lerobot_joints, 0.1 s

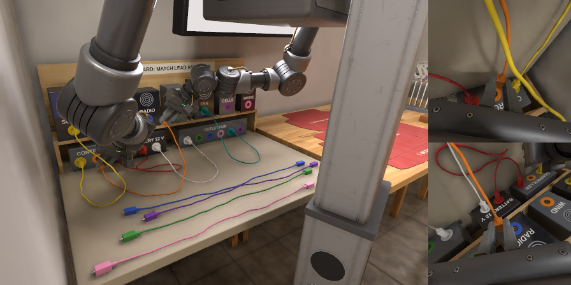R joints 18 21 -59 104 6 -64 87, 506 -66 155, 64 22 -74, 30 81 50, 14. L joints 28 11 -72 65 26 -60 19, 583 144 40, 65 22 -73, 29 82 50, 14. Torso joints 918. Base. Camera -172 534 437, 56 -73 -38, -79 -61 2
{"right_j1.pos": 18.5, "right_j2.pos": 20.8, "right_j3.pos": -59.0, "right_j4.pos": 104.0, "right_j5.pos": 6.3, "right_j6.pos": -64.0, "right_j7.pos": 87.5, "right_grip.pos": 13, "left_j1.pos": 28.3, "left_j2.pos": 10.9, "left_j3.pos": -72.5, "left_j4.pos": 64.8, "left_j5.pos": 26.1, "left_j6.pos": -60.0, "left_j7.pos": 18.5, "left_grip.pos": 13, "t1.pos": 917.7, "forward.pos": 0.0, "left.pos": 0.0, "turn_left.pos": 0.0}

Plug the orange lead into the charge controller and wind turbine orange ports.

{"right_j1.pos": 18.4, "right_j2.pos": 20.8, "right_j3.pos": -58.9, "right_j4.pos": 104.1, "right_j5.pos": 6.2, "right_j6.pos": -64.0, "right_j7.pos": 87.5, "right_grip.pos": 0, "left_j1.pos": 28.8, "left_j2.pos": 10.1, "left_j3.pos": -71.7, "left_j4.pos": 63.3, "left_j5.pos": 25.2, "left_j6.pos": -59.5, "left_j7.pos": 18.6, "left_grip.pos": 0, "t1.pos": 917.7, "forward.pos": -0.1, "left.pos": 0.0, "turn_left.pos": 0.0}
